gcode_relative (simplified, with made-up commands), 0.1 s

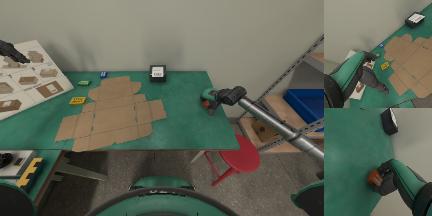R 542 -269 823, 24 -32 -92, 80 60 0, 35, tips 16 20 124, 21 70 125, 4 70 125, -12 68 122, -28 68 109. L 401 442 1132, 0 0 -100, -100 0 0, 96, tips 15 12 123, 21 -106 124, 4 -106 125, -13 -107 122, -28 -104 102. Base. Head 0 46. Camera 125 0 1308, 62 0 -79, 0 -100 0

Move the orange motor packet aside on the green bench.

T1 G91 G1 X0.4 Y-0.1 Z-0.6 A0.0 B0.0 C0.0 S19.7
